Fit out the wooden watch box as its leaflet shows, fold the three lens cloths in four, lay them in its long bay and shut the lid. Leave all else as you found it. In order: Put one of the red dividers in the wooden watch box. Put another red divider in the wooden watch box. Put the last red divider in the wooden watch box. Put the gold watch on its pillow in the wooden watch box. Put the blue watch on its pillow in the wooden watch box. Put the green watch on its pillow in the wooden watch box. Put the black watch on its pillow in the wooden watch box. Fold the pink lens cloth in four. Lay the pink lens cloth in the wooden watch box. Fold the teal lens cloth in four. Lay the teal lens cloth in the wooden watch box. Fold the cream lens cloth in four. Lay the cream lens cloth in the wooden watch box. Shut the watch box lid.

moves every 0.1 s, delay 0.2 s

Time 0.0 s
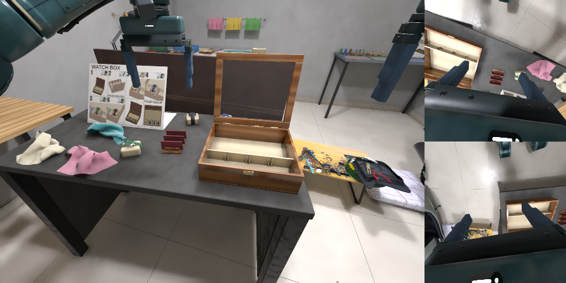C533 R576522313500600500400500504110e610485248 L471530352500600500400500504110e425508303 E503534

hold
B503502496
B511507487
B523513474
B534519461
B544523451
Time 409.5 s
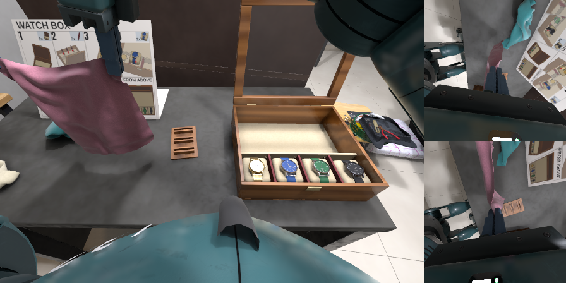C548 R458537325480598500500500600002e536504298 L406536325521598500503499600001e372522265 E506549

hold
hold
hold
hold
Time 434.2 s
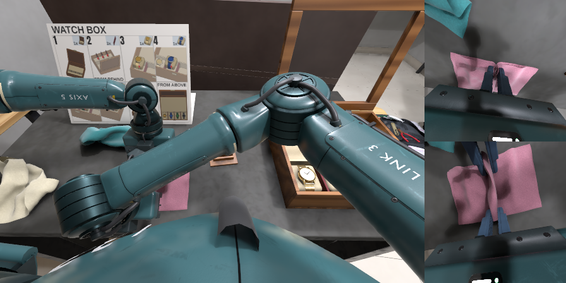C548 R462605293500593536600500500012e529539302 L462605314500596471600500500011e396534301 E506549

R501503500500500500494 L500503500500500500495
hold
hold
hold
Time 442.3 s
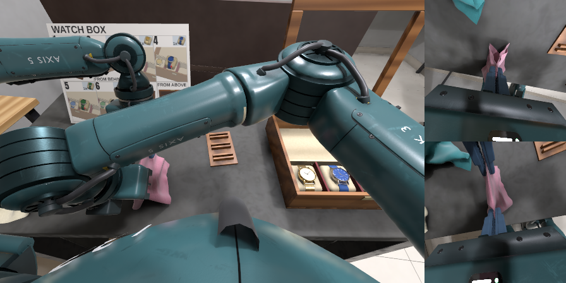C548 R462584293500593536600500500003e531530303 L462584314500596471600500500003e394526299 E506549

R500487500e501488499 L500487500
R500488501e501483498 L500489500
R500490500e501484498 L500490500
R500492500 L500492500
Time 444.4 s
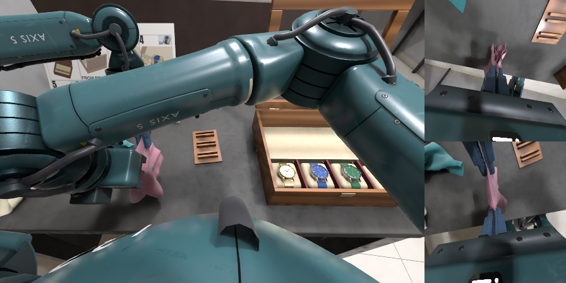C548 R462575293500593536600500500003e531522302 L462575314500596471600500500003e394522298 E506549

B498476500
B499481500
B499488500
hold
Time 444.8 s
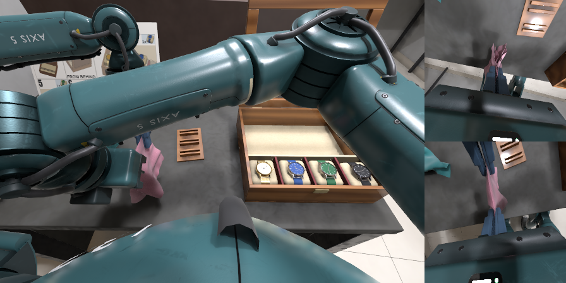C548 R462575293500593536600500500003e531522302 L462575313500596471600500500003e394522298 E506549

hold
hold
hold
hold
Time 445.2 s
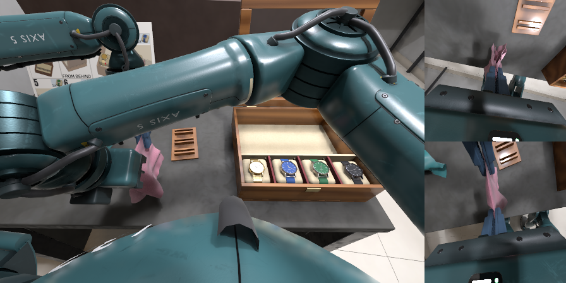C548 R462575293500593536600500500003e531522302 L462575314500596471600500500003e395522298 E506549

hold
hold
hold
hold
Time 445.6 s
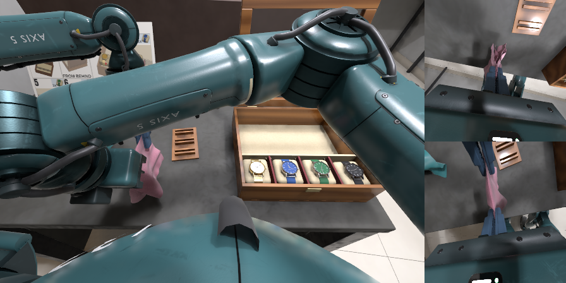C548 R462575293500593536600500500003e531522302 L462575314500596471600500500003e394522298 E506549

hold
hold
hold
hold
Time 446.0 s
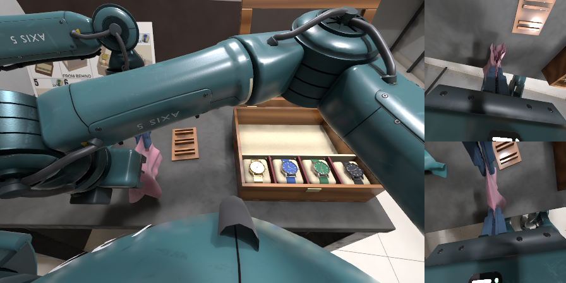C548 R462575293500593536600500500003e531522302 L462575314500596471600500500003e394522298 E506549

hold
hold
R504497503500497500500 L502497502500496500500
R510494506500493500500 L504494504500492500500
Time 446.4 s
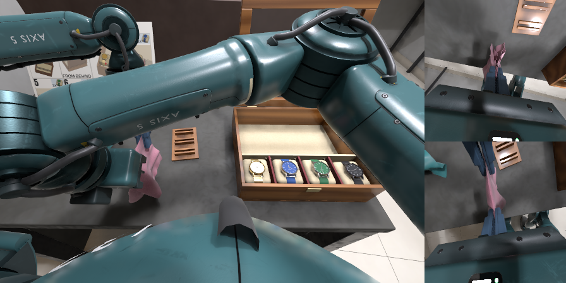C548 R462575293500593536600500500003e531522302 L462575314500596471600500500003e394522298 E506549

R515491508500488500500 L507491506500489500500
R518489510500485500500 L508489508500486500500
R519489511500485500500 L509488509500485500500
R519489512500485500500 L509488509500485500500
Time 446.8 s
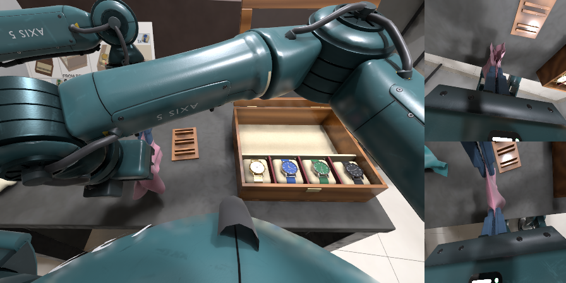C548 R466573295496593536600500510003e537521304 L464573315503596471600500510003e395521299 E506549

R520488512500485499500 L510489508500485500500
R521489512500485499500 L511489509500485499500
R523490513500485499500 L513490509501485499500
R524491514501486499500 L516491509501486499500
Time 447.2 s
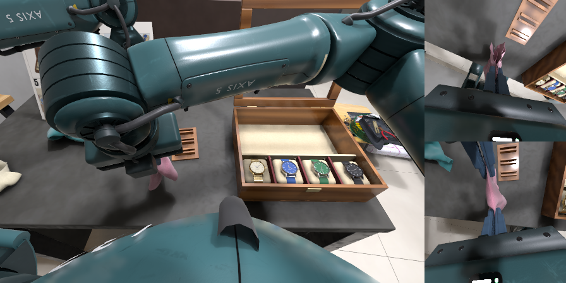C548 R474568300488593535595500532003e551520306 L468568319509596472595500532003e397519299 E506549

R526492515501487498500 L519492509501486499500
R527492515501487498500 L520492509501487498500
R527493516501487498500 L520492509502487498500
R528493517502487498500 L521492509502487498500
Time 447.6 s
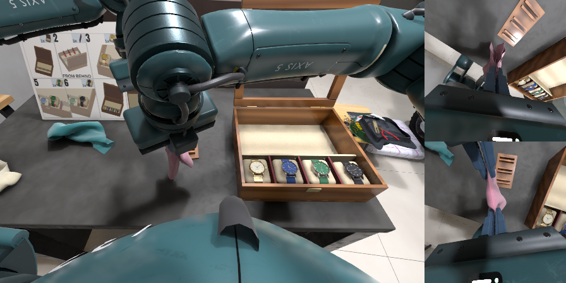C548 R485564306483593532586498551003e566520307 L474564323516596476586499551003e400517301 E506549

R528493516502487498500 L521493510501487498500
R528493516501487498500 L521493510501487498500
R528493516501487498500 L521493510502487498500
R528492516501487498500 L521493510502487498500e512489503
